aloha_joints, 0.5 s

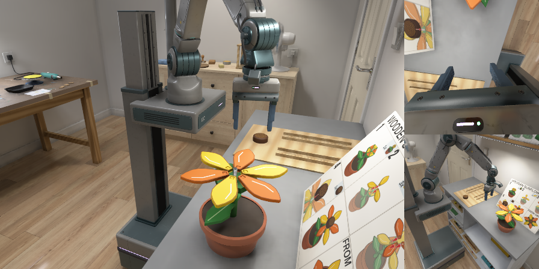R joints 45 24 5 108 -2 48 -144, 419 -315 192, 1 0 -100, -97 -25 -1, 76. Torso joints 539. Base. Camera 554 -963 460, -36 84 -41, 92 40 0
[0.787, 0.420, 0.080, 1.882, -0.036, 0.833, -2.509, 0.69, 0.539, 0.000, 0.000, 0.000]

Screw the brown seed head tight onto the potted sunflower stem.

[0.641, 0.344, 0.149, 2.185, -0.076, 0.612, -2.407, 0.69, 0.539, 0.000, 0.000, 0.000]
